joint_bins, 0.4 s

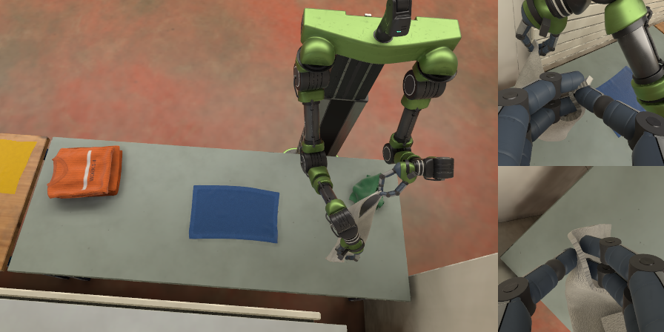R joints -15 36 86 24 -78 141, 712 -9 1158, 22 3 -98, -55 -82 -15, 0, tips 0 -10 146, 12 7 148, -12 5 148. L joints 12 14 137 94 -106 88, 488 87 1340, 58 -68 -45, -66 -71 22, 0, tips 0 4 140, 12 -6 144, -12 -6 144. Torso joints 757. Base. Camera 986 -404 2599, -40 -2 -91, -9 100 2

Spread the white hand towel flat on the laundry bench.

133 125 144 125 119 125 0 128 128 128 128 128 128 128 128 128 133 118 131 97 133 150 0 128 128 128 128 128 128 128 128 128 128 128 128 128
